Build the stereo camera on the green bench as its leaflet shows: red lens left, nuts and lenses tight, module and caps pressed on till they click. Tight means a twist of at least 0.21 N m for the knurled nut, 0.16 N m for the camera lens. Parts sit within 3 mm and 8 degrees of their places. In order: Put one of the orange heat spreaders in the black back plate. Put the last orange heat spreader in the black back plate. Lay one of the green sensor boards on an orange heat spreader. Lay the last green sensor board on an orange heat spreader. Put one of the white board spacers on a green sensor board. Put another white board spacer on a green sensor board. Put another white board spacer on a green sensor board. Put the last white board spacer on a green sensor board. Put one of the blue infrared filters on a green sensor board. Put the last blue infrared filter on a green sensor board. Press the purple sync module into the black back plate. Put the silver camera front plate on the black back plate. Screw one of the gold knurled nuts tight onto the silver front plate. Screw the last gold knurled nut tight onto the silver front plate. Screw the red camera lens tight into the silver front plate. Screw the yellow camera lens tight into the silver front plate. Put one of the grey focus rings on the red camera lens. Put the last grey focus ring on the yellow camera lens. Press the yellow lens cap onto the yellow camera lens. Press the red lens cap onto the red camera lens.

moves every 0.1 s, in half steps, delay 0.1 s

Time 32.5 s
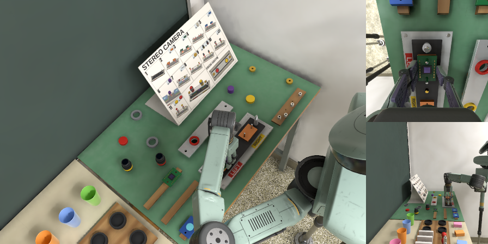C557 R504786388500600500424500565043e491723298

hold
hold
R499502498500500500515
R499502498500500500511
hold
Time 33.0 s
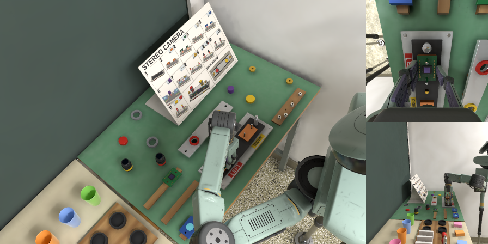C557 R504787388500600500424500565044e491723298

hold
hold
hold
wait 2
R501488502
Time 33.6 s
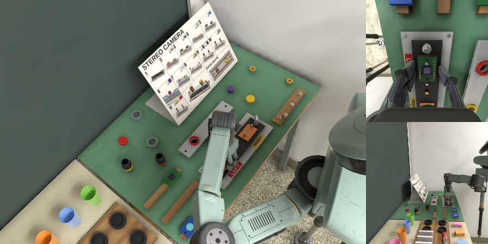C557 R504787388500600500424500565055e491724298

R500472500
R500454500
R494444500500500500510
R480446496
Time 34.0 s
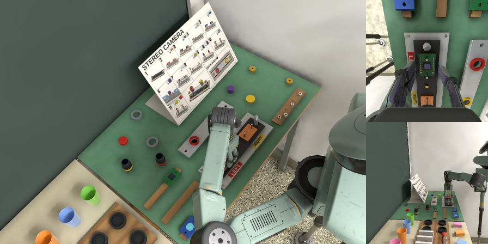C557 R504779388500600500424500565055e492721298

R462454490
R440468485
R421482481
R408496479
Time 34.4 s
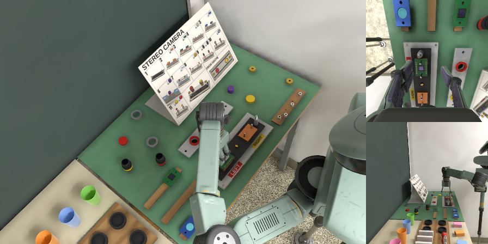C557 R493770385500600500424500565064e494720296

R404506477
R400514475
R400518475
R407526477
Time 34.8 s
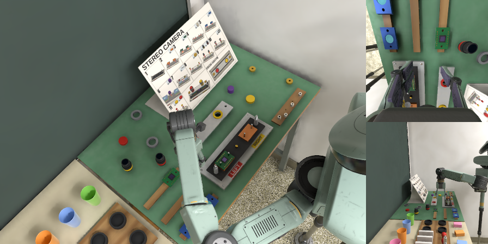C557 R472772380501600500424500565064e493725293

R415534481
R436542487500498503500
R459544493
R482536497
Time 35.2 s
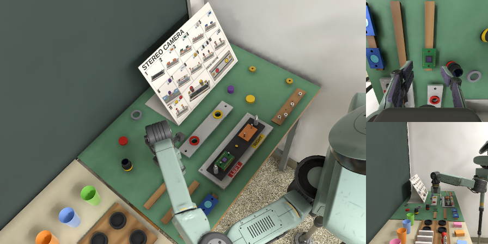C557 R456779376501600500423500564065e491730294

R493524498
R500512500
R500504500
R500502500
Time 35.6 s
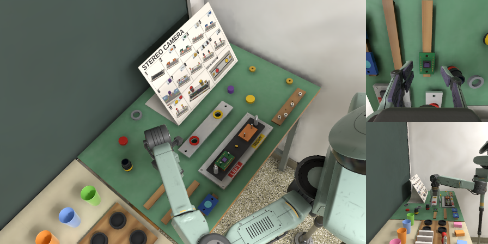C557 R454784376500600500423500564065e490733294

hold
hold
hold
R500508500
R500520500
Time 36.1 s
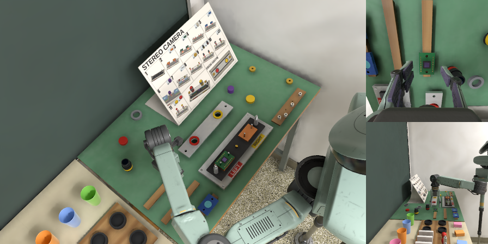C557 R454784376500600500423500564065e490733293

R500528500
R500532500
R500526500
R500514500
